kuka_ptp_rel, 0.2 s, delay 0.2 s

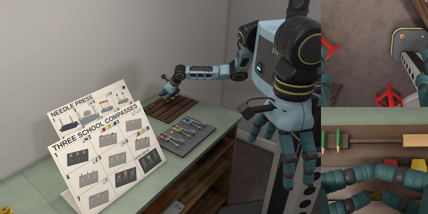R joints -15 31 24 92 17 -64 125, 391 -584 58, 32 -38 -86, -76 -65 0, 0, tips 19 -6 109, 19 7 108, -19 16 110, -19 -11 110. L joints 20 120 -6 105 -59 97 -80, 351 447 469, 0 0 -100, 0 -100 0, 112, tips 19 66 131, 19 -66 131, -19 -66 131, -19 66 131. Torso joints 793. Base. Camera 622 794 814, -12 -85 -51, -98 17 -5

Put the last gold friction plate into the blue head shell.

R: PTP_REL {A1 -3.77, A2 -4.37, A3 -3.13, A4 7.49, A5 -5.66, A6 -2.36, A7 3.79}
R: GRIP(0.3)
L: PTP_REL {A1 0.05, A2 -0.01, A3 -0.04, A4 -0.01, A5 -0.01, A6 0.01, A7 -0.03}
